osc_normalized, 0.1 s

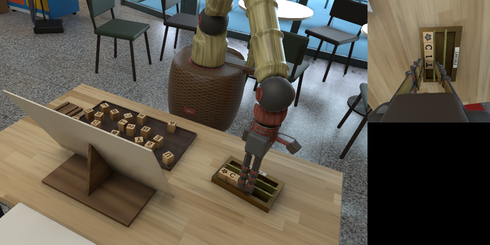R 642 372 63, 1 0 -100, -98 18 -1, 34. Base. Camera 1265 405 668, -75 -30 -59, -42 90 7

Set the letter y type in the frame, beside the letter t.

[-0.004, -0.054, 0.047, 0.001, -0.001, 0.147, 0.44, 0.000, 0.000, 0.000]
